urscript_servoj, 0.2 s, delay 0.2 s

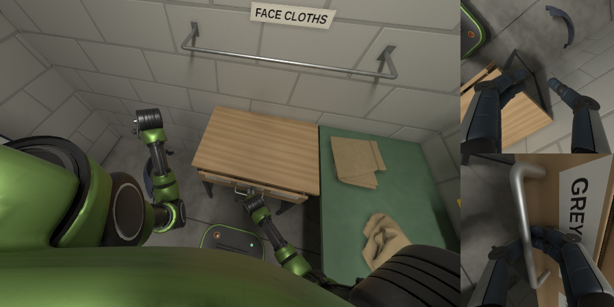R joints -41 -14 90 -2 -67 38, 399 -24 698, 74 9 -66, 67 -1 74, 0, tips 0 -6 144, 12 -3 141, -12 -4 142. L joints 26 5 125 -18 -83 -161, 469 461 1002, 11 13 -99, 63 76 17, 34, tips 0 26 146, 12 -25 147, -12 -25 147. Torso joints 649. Base. Head 14 60. Camera 96 17 1638, 49 12 -87, 24 -97 0
servoj([-0.7184, -0.2524, 1.5783, -0.0350, -1.1699, 0.6687]) # right
rq_move(255) # right
set_thumb([0.000, -0.006, 0.144]) # right
set_index([0.012, -0.003, 0.141]) # right
set_middle([-0.012, -0.004, 0.142]) # right
servoj([0.4551, 0.0810, 2.1844, -0.3224, -1.4467, -2.8158]) # left
rq_move(186) # left
set_thumb([0.000, 0.026, 0.146]) # left
set_index([0.012, -0.025, 0.147]) # left
set_middle([-0.012, -0.025, 0.147]) # left
set_torso([0.649])
set_base([0.000, 0.000, 0.0000])
set_head([0.2434, 1.0464])

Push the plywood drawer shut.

servoj([-0.6836, -0.2251, 1.5724, -0.0199, -1.1898, 0.6285]) # right
set_thumb([0.000, 0.018, 0.130]) # right
set_index([0.012, -0.009, 0.137]) # right
set_middle([-0.012, -0.011, 0.137]) # right
servoj([0.4544, 0.0813, 2.1827, -0.3231, -1.4455, -2.8150]) # left
